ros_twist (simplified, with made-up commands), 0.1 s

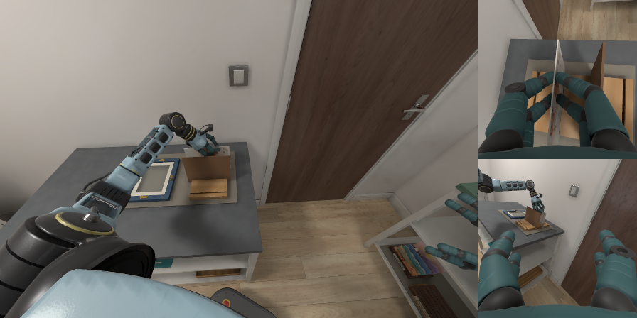R 444 -305 297, 35 94 -7, 91 -32 25, 112, tips 19 -66 131, 19 66 131, -19 66 131, -19 -66 131. L 558 366 145, 44 -40 -81, -80 -57 -16, 0, tips 19 3 130, 19 -8 130, -19 -7 131, -19 4 130. Base. Head 26 46. Camera 126 35 642, 62 30 -72, 44 -90 0

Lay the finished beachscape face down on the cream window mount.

right_twist: {linear: {x: 0.000, y: 0.000, z: 0.000}, angular: {x: 0.00, y: 0.00, z: 0.00}}
right_gripper: {position: 0.112}
right_thumb: {thumb_x: 0.000, thumb_y: 0.000, thumb_z: 0.000}
right_index: {index_x: 0.000, index_y: 0.000, index_z: 0.000}
right_middle: {middle_x: 0.000, middle_y: 0.000, middle_z: 0.000}
right_ring: {ring_x: 0.000, ring_y: 0.000, ring_z: 0.000}
left_twist: {linear: {x: -0.007, y: 0.004, z: 0.071}, angular: {x: 0.00, y: 0.00, z: 0.00}}
left_gripper: {position: 0.000}
left_thumb: {thumb_x: 0.000, thumb_y: 0.000, thumb_z: 0.000}
left_index: {index_x: 0.000, index_y: 0.000, index_z: 0.000}
left_middle: {middle_x: 0.000, middle_y: 0.000, middle_z: 0.000}
left_ring: {ring_x: 0.000, ring_y: 0.000, ring_z: 0.000}
cmd_vel: {linear: {x: 0.000, y: 0.000}, angular: {z: 0.00}}
head: {pan: 0.00, tilt: 0.00}
